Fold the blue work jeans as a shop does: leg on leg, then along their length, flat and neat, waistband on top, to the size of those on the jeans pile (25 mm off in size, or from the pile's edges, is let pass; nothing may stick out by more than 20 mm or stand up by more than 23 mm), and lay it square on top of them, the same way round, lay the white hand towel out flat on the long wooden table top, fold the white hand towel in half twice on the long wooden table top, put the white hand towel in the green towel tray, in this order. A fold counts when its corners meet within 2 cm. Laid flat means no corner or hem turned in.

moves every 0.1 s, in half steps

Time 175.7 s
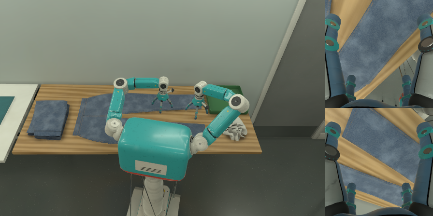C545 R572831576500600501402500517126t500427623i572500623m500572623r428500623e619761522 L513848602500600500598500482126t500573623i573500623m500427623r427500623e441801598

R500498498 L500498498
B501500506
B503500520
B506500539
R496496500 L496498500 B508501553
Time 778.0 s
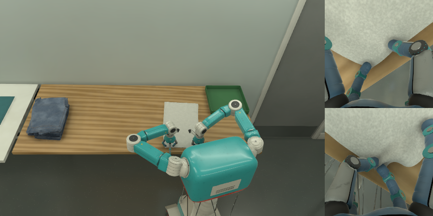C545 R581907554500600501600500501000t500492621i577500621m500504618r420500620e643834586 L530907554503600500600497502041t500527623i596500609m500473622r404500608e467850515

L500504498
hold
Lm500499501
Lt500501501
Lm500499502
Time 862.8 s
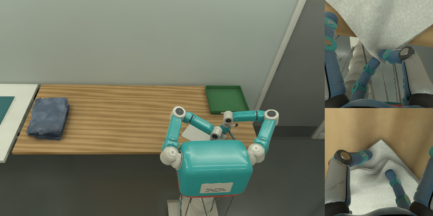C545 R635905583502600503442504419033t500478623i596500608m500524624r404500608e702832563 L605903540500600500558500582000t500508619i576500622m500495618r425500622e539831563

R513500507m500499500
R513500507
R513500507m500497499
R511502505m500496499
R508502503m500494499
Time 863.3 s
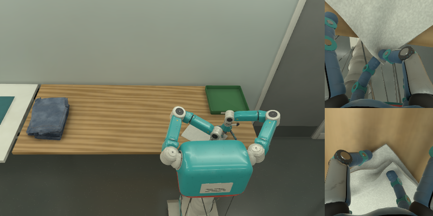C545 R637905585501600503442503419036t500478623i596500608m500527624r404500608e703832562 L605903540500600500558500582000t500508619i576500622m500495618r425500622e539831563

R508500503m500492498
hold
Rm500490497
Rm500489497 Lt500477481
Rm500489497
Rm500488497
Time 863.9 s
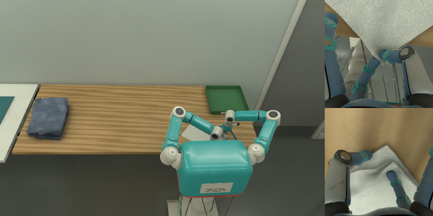C545 R638905585501600503442503419035t500478623i596500608m500526624r404500608e704832561 L605903541500600500558500582000t500508619i576500622m500495618r425500622e539831563

hold
R502500498m500488496
R497498494m500488496
R497492494
R497486494
R500482496
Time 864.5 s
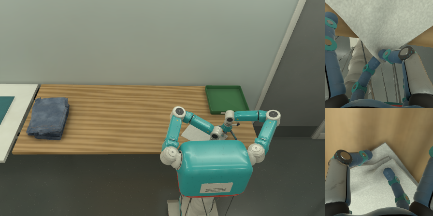C545 R637904584502600503442504419027t500478623i596500608m500518622r404500608e704832561 L605903540500600500558500582000t500508619i576500622m500495618r425500622e539831563

R500478500
R500478502m500502501
R502482504m500507502
R502490502m500508503
Rm500506502
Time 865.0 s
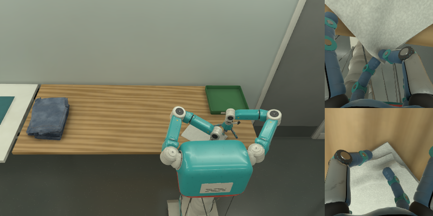C545 R638900585502600504442504419028t500478623i596500608m500519622r404500608e704830561 L605903540500600500558500582000t500508619i576500622m500495618r425500622e539831563

R500496498
hold
hold
hold
R504500502
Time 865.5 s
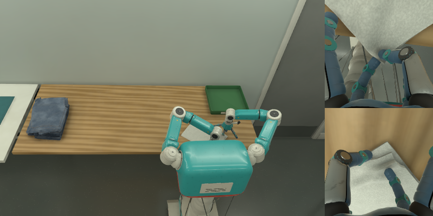C545 R638900585502600504442504419031t500478623i596500608m500522623r404500608e704830561 L605903540500600500558500582000t500508619i576500622m500495618r425500622e539831563

R509502505
R513504507
R513508505498500500500
R506512501
R500512500
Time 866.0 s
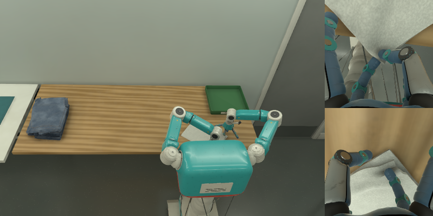C545 R640902586502600502442503419031t500478623i596500608m500522623r404500608e705831560 L605903540500600500558500582000t500508619i576500622m500495618r425500622e539831563

R498510498
R500508496
R500504496
hold
hold
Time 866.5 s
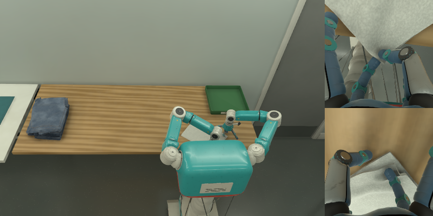C545 R640904586502600502442503419031t500478623i596500608m500522623r404500608e705832560 L605903540500600500558500582000t500508619i576500622m500495618r425500622e539831563

Rm500501500
hold
R500498498
hold
R500500498
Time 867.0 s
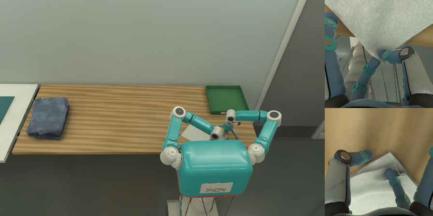C545 R640904586502600503442503419031t500478623i596500608m500522623r404500608e705832560 L605903540500600500558500582000t500508619i576500622m500495618r425500622e539831563

hold
R500500498
R500500498
hold
R500500500m500502501
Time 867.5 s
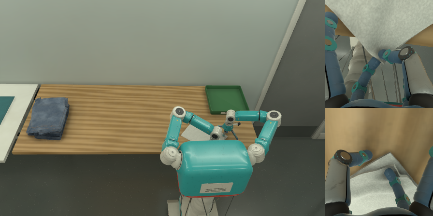C545 R640905586502600503442503419031t500478623i596500608m500522623r404500608e705833560 L605903540500600500558500582000t500508619i576500622m500495618r425500622e539831563

hold
hold
hold
R500500498
Rm500502501
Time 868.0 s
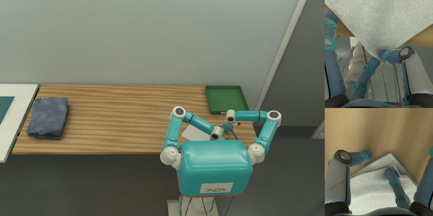C545 R640905586502600502442503419031t500478623i596500608m500522623r404500608e705833561 L605903540500600500558500582000t500508619i576500622m500495618r425500622e539831563

hold
hold
R502498500
hold
R502500502m500503501
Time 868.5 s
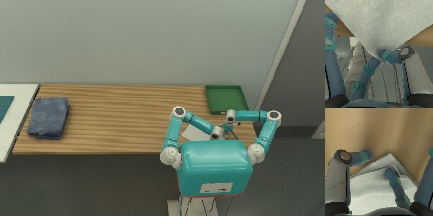C545 R640905586502600502442503419032t500478623i596500608m500523623r404500608e705833560 L605903540500600500558500582000t500508619i576500622m500495618r425500622e539831563

R504500504
R507500505
R509500507m500501501
R509500509m500499500
R509500509m500498500
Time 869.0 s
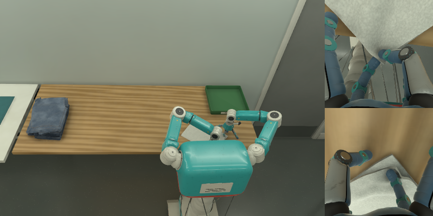C545 R641905588502600502442503419036t500478623i596500608m500527624r404500608e706833560 L605903540500600500558500582000t500508619i576500622m500495618r425500622e539831563

R509500507m500496499
R509500507
R509500507m500494499
R509500507
R507500505m500493499
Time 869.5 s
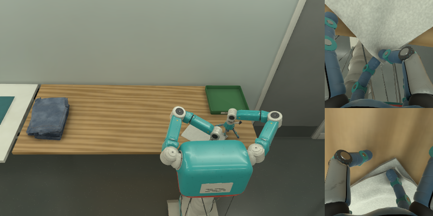C545 R643905590502600502442503419035t500478623i596500608m500526624r404500608e707833560 L605903540500600500558500582000t500508619i576500622m500495618r425500622e539831563

R504498504
Rm500494498
Rm500498499
R500498498m500502500
hold
hold
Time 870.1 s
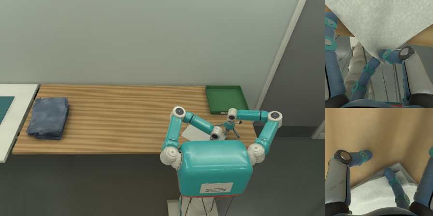C545 R644905590502600503442503419030t500478623i596500608m500521623r404500608e707833559 L605903540500600500558500582000t500508619i576500622m500495618r425500622e539831563

hold
R500494496t500492500m500509500
R499488494t500484500m500517500
R497482492
R495478490t500491500
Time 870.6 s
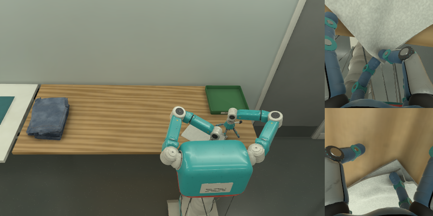C545 R643903589502600503442503419059t500463623i596500608m500536623r404500608e707832559 L605903540500600500558500582000t500508619i576500622m500495618r425500622e539831563

R491480489498500500500
R486486485496500502500
R482492478494500505500
R479496472494500505500
R477496472494500505500
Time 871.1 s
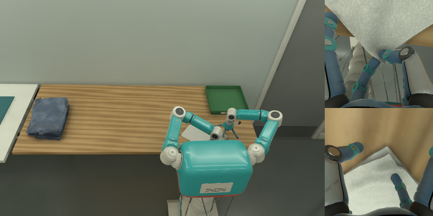C545 R639901584499600499442498419064t500461623i596500608m500539623r404500608e706831560 L605903540500600500558500582000t500508619i576500622m500495618r425500622e539831563

R477496474494500505500
R484496480492500505500
R491498487
R495504494496500502500
R498510496
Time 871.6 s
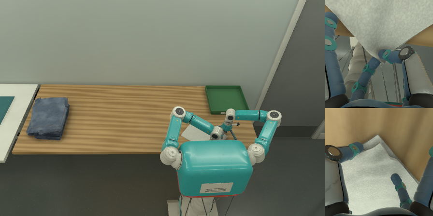C545 R635901581496600494442493419064t500461623i596500608m500539623r404500608e705832561 L605903540500600500558500582000t500508619i576500622m500495618r425500622e539831563

R500512498
R500510498
R500508498
R502506498
hold
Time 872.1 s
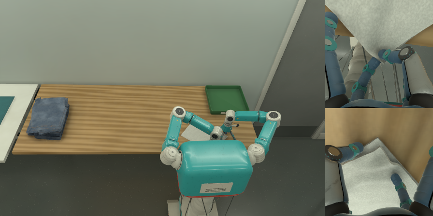C545 R635904580496600494442492419064t500461623i596500608m500539623r404500608e705834561 L605903540500600500558500582000t500508619i576500622m500495618r425500622e539831563

R500498500
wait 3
R500500498
R500502498
R500504498
R500504498
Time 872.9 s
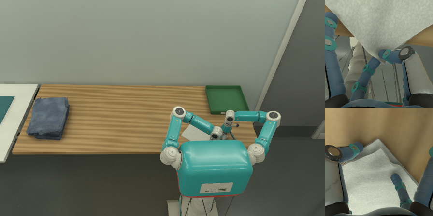C545 R635905581496600494442493419064t500461623i596500608m500539623r404500608e705835561 L605903540500600500558500582000t500508619i576500622m500495618r425500622e539831563

R500504496
R500506496
hold
R500504498m500501501
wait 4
Rm500502501
hold
hold
Rt500499501
hold
hold
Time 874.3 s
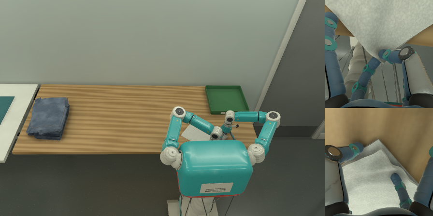C545 R635906581496600494442493419063t500462623i596500608m500538623r404500608e704835561 L605903540500600500558500582000t500508619i576500622m500495618r425500622e539831563

R500504496t500503500m500496500
Rt500509498i497500503m500487497r503500503
R497504494t500518495i495500504m500475492r504500504
R497504494t500524491i495500504m500465485r505500504
R500502496500500500500t500520492i495500504m500469486r505500504
R499500494t500508498i495500504m500487496r505500504
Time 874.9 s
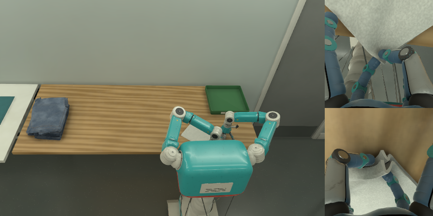C545 R635907580496600494442492419009t500486615i591500613m500508613r409500613e704836561 L605903540500600500558500582000t500508619i576500622m500495618r425500622e539831563

R497498494t500500502i496500503m500500502r503500502
R498498496498500500500t500492505i501500499m500510507r499500499
R498498496t500488505i506500495m500518508r495500496
R497498494t500488504i508500493m500520508r493500495
R497500492500500502500t500484505i506500495m500505504
